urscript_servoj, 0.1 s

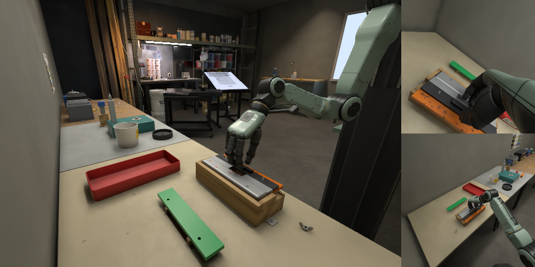R joints 8 8 102 14 -72 -19, 637 -10 105, 6 4 -100, 98 20 7, 27, tips 19 33 149, 31 79 150, 8 79 150, -14 48 80. Torso joints 744. Base. Camera 980 426 395, -38 -86 -34, -91 40 0
servoj([0.1427, 0.1476, 1.7771, 0.2524, -1.2542, -0.3311])
rq_move(196)
set_thumb([0.019, 0.033, 0.149])
set_index([0.031, 0.079, 0.150])
set_middle([0.008, 0.079, 0.150])
set_ring([-0.014, 0.048, 0.080])
set_torso([0.744])
set_base([0.000, 0.000, 0.0000])

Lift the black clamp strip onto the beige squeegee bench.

servoj([0.1428, 0.1415, 1.7569, 0.2547, -1.2266, -0.3380])
set_ring([-0.014, 0.048, 0.079])
